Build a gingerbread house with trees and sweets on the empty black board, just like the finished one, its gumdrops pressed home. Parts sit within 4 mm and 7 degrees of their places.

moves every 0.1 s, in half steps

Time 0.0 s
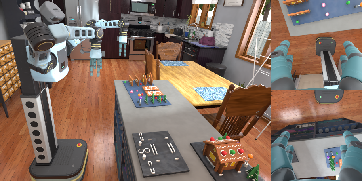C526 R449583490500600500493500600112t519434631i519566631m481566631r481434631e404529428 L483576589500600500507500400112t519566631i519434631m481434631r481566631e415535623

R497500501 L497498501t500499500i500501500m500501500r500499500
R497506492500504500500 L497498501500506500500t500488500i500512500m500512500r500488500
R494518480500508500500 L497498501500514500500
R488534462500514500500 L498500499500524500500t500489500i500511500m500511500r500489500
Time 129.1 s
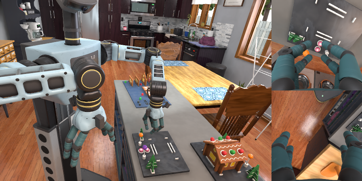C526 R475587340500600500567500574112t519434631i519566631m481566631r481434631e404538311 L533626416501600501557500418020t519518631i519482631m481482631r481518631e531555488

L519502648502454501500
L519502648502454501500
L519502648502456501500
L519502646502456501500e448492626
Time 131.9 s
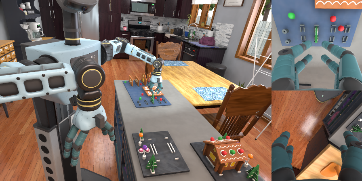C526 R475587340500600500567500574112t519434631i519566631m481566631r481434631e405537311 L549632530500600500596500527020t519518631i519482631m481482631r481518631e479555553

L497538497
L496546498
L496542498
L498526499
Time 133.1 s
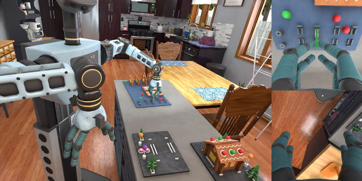C526 R475587340500600500567500574112t519434631i519566631m481566631r481434631e405537311 L549640530500600500596500527004t519510631i519490632m481490631r481510631e482555552

Lt500499500i500501500m500505500r500495500
Lt500501500m500505500r500495500
Lt500496498i500507497m500503498r500497498
Lt500492496i500513494m500508495r500492495
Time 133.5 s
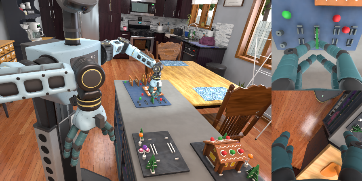C526 R475587340500600500567500574112t519434631i519566631m481566631r481434631e405537311 L549640530500600500596500527003t519510631i519491632m481493631r481507631e482555552

Lt500488495i500518492m500514492r500486492
Lt500488495i500518491
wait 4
L497498497
hold
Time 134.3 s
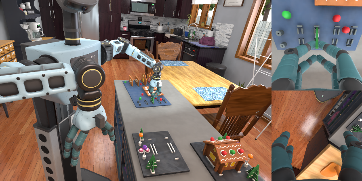C526 R475587340500600500567500574112t519434631i519566631m481566631r481434631e405537311 L549640530500600500596500527000t519508631i519492631m481494630r481506630e482555552

hold
L496500498
hold
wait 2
L498486499
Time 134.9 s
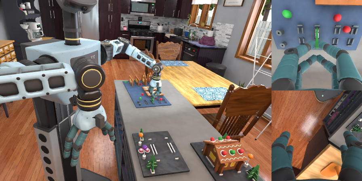C526 R475587340500600500567500574112t519434631i519566631m481566631r481434631e405537311 L549640529500600500596500527000t519508631i519492631m481494630r481506630e482555552

L498470499
L497446497500502500500
L493430486500506500500
L485438459500518500500
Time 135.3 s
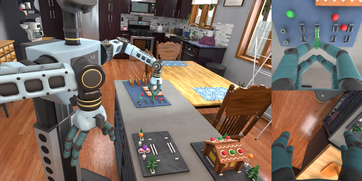C526 R475587340500600500567500574112t519434631i519566631m481566631r481434631e405537311 L549633529500600500597500526000t519508631i519492631m481494630r481506630e480554553

L476458431500532500500
L469476410500542500500
L465486400499548502500
L464490397499550502500
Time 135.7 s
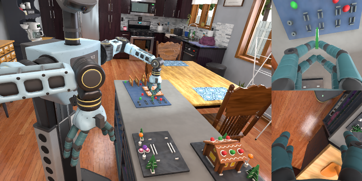C526 R475587340500600500567500574112t519434631i519566631m481566631r481434631e405537311 L545627516500600500600500506000t519508631i519492631m481494630r481506630e480554552

L464490397499550502500
L464490397500550500500
L464490397500548500500
L466490398500548500500
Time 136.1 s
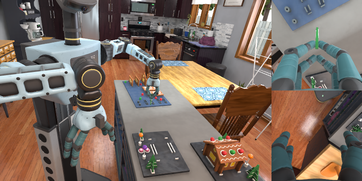C526 R475587340500600500567500574112t519434631i519566631m481566631r481434631e405537311 L539626499500600501597500477000t519508631i519492631m481494630r481506630e486554551

L466490398497548501500
L464490397497550501500
L463490399497550501500
L463490399499550502500e572498459
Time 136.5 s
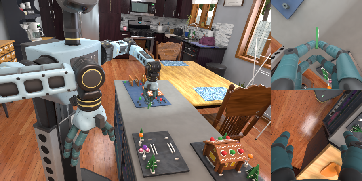C526 R475587340500600500567500574112t519434631i519566631m481566631r481434631e405537311 L534624482500600501587500451000t519508631i519492631m481494630r481506630e495554546

Re500498500 L466490398500548500500e576492450
L466490398500548500500
L466492398498548499500
L465490400497550501500
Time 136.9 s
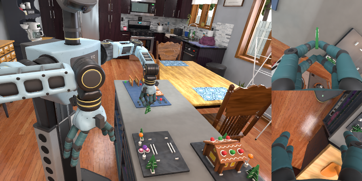C526 R475587340500600500567500574112t519434631i519566631m481566631r481434631e404537311 L529623465500600501571501429000t519508631i519492631m481494630r481506630e508553537

L463490399497550501500
L463490399497550501500
L466490398498548499500e566494402
L466490398498548499500e558490401
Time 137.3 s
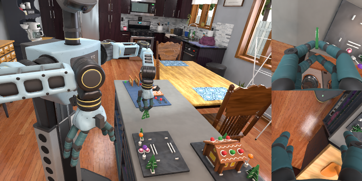C526 R475587340500600500567500574112t519434631i519566631m481566631r481434631e404537311 L523621449500600501548500412000t519508631i519492631m481494630r481506630e520553523

L467492401500548500500
L468496412499544502500
L474502425497536501500
L480512450497524501500
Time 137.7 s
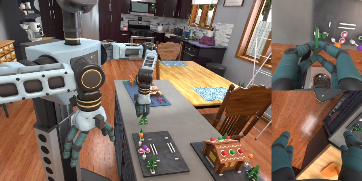C526 R475587339500600500567500574112t519434631i519566631m481566631r481434631e404537311 L518621433500600501524501403000t519508631i519492631m481494630r481506630e527552508

L488520473498514499500
L494518489
hold
hold
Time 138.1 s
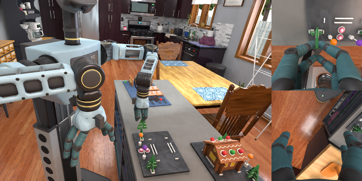C526 R475587340500600500567500574112t519434631i519566631m481566631r481434631e404537311 L517624429500600501518501402000t519508631i519492631m481494630r481506630e529553503

hold
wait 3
L498500504
L499500506
hold
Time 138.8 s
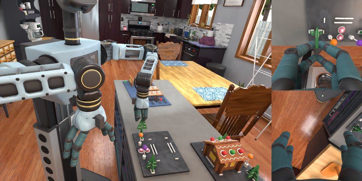C526 R475587340500600500567500574112t519434631i519566631m481566631r481434631e404537311 L517624430500600500518500402000t519508631i519492631m481494630r481506630e528554503

hold
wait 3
L499500502500498500500
L499502502500496500500
hold
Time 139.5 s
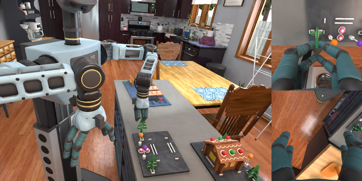C526 R475587340500600500567500574112t519434631i519566631m481566631r481434631e404537311 L517624430500600500519500402000t519508631i519492631m481494630r481506630e528554504

L501504503500496500500
L500508504
L498512504
L499512502
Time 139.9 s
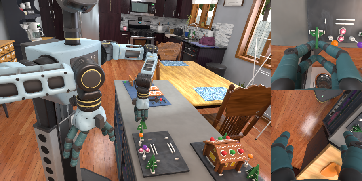C526 R475587340500600500567500574112t519434631i519566631m481566631r481434631e404537311 L517625430500600501521501402000t519508631i519492631m481494630r481506630e528554504

L499512502
L499514502
L497514501
L497514501
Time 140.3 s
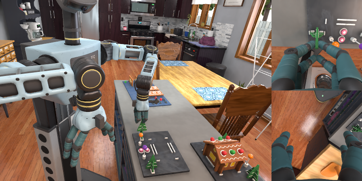C526 R475587340500600500567500574112t519434631i519566631m481566631r481434631e404537311 L517628430500600501521501402000t519508631i519492631m481494630r481506630e528555503

L499514502
L498514504
L498512504
L498512504
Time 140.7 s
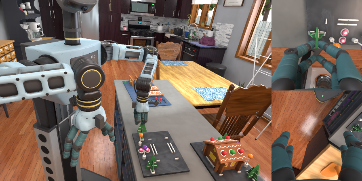C526 R475587340500600500567500574112t519434631i519566631m481566631r481434631e404537311 L517630430500600501521501402000t519508631i519492631m481494630r481506630e528557503

L499512502
L497514501
L497514501
L499514502
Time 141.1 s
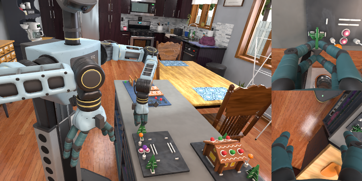C526 R475587340500600500567500574112t519434631i519566631m481566631r481434631e404537311 L517632430500600501521501402000t519508631i519492631m481494630r481506630e528558503

L499514502
L499514502
L499514502
L499512502
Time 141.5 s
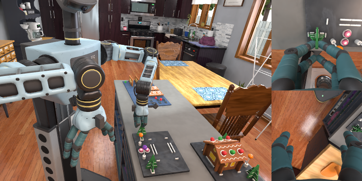C526 R475587340500600500567500574112t519434631i519566631m481566631r481434631e404537311 L517635430500600501521501402000t519508631i519492631m481494630r481506630e528559502

L498512504
L497512503
L497514503
L499514502
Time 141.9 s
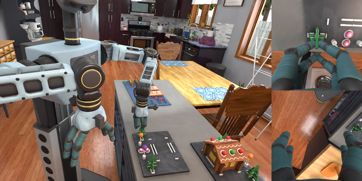C526 R475587340500600500567500574112t519434631i519566631m481566631r481434631e404537311 L517637430500600501521501402000t519508631i519492631m481494630r481506630e528560502

L499514502
L499514502
L499510502
hold
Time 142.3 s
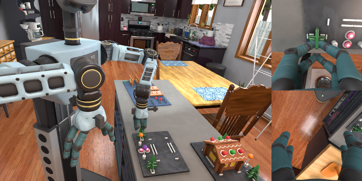C526 R475587340500600500567500574112t519434631i519566631m481566631r481434631e404537311 L517639430500600501521500402000t519508631i519492631m481494630r481506630e528561502

L499498502
hold
hold
hold
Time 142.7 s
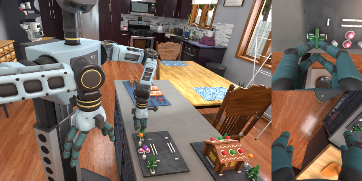C526 R475587340500600500567500574112t519434631i519566631m481566631r481434631e404537311 L518639430500600501521501402000t519508631i519492631m481494630r481506630e528561502

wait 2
Lt500493497i500512495m500509496r500491496
Lt500498499i500503499m500502499r500498499
Lt500502500i500498500m500498500r500502500
Lt500504500i500497500m500496500r500504500
Lt500506500i500493499m500493500r500507500
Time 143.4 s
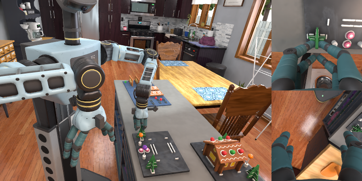C526 R475587340500600500567500574112t519434631i519566631m481566631r481434631e404537311 L518639430500600501521501402006t519512631i519489632m481491630r481509630e528561502

Lt500507500i500493499m500493500r500507500
Lt500504500m500494501r500506501
L497498503i500498500m500496501r500504501
hold
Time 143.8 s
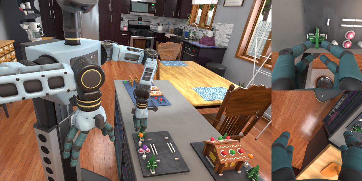C526 R475587340500600500567500574112t519434631i519566631m481566631r481434631e404537311 L517639430500600501521501402017t519517631i519483631m481485631r481515631e528561502

hold
L499480502m500499500r500501500
L499460502
L499442502
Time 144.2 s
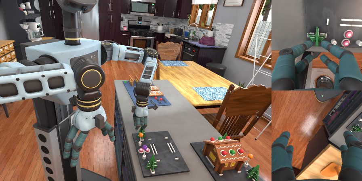C526 R475587340500600500567500574112t519434631i519566631m481566631r481434631e404537311 L517635430500600500521500402017t519517631i519484631m481484631r481516631e528560502

L499436502
L499444502
L499456502502500501500
L497474501
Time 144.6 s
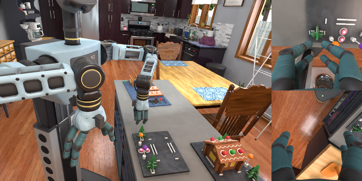C526 R475587340500600500567500574112t519434631i519566631m481566631r481434631e404537311 L517626430500600501521501402017t519517631i519484631m481484631r481516631e528556504

L499486502
hold
hold
hold
B500500499
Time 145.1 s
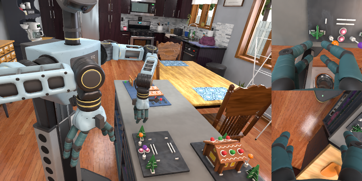C526 R475587340500600500567500574112t519434631i519566631m481566631r481434631e404537311 L517625430500600501521501402017t519517631i519484631m481484631r481516631e528555504

B496504492
B489511479
B482518464
B476525450
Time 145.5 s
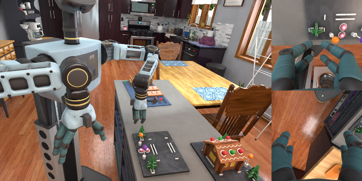C526 R464587342500600500573500569112t519434631i519566631m481566631r481434631e394537317 L514625429500600501514501401017t519517631i519484631m481484631r481516631e530555503

B471531439
B468535432
B467537429
B467537429
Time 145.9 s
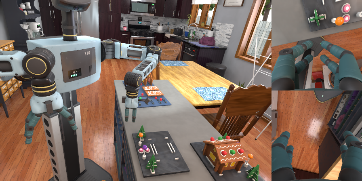C526 R437587356500600500585500552112t519434631i519566631m481566631r481434631e365537344 L503625431500600501493501400017t519517631i519484631m481484631r481516631e534555500

B468535432
B471531439
B476526449
B482519462
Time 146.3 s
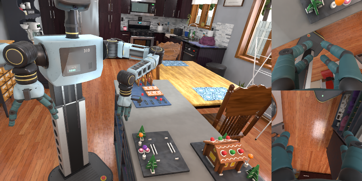C526 R418587372500600500593500537112t519434631i519566631m481566631r481434631e343537374 L496625435500600501476501403017t519517631i519484631m481484631r481516631e538555496

B489511477
hold
hold
hold
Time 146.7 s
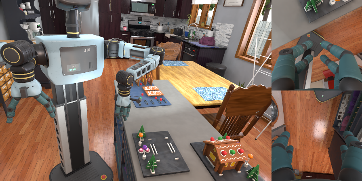C526 R415587374500600500594500535112t519434631i519566631m481566631r481434631e339537381 L495625434500600501474501404017t519517631i519484631m481484631r481516631e538555495

hold
hold
hold
hold
